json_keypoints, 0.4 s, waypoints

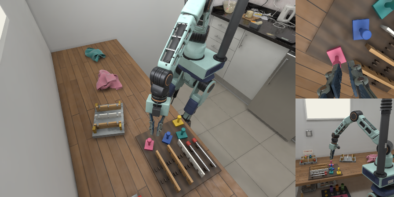R 580 277 128, 17 16 -97, -63 78 2, 16. Camera 855 566 765, -42 -55 -72, -80 60 2
{"arm": {"points": [559.6, 257.6, 245.0, 591.3, 262.8, 127.9, 568.4, 290.9, 128.6]}}

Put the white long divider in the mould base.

{"arm": {"points": [510.6, 328.9, 238.8, 537.9, 356.5, 123.9, 504.8, 371.2, 125.2]}}
